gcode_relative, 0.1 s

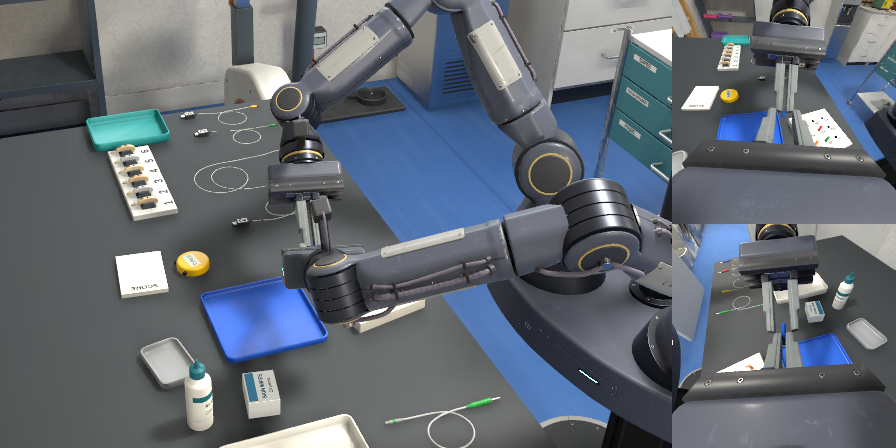R 498 -236 147, 34 78 -53, 91 -40 0, 5. L 510 -208 151, -38 -84 -40, -91 41 0, 23. Camera 1126 746 972, -47 -68 -56, -84 54 3

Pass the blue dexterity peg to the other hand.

T1 G91 G1 X0.0 Y0.0 Z0.0 A0.0 B0.0 C0.0 S0.3
T2 G91 G1 X0.0 Y0.0 Z0.0 A0.0 B0.0 C0.0 S0.0
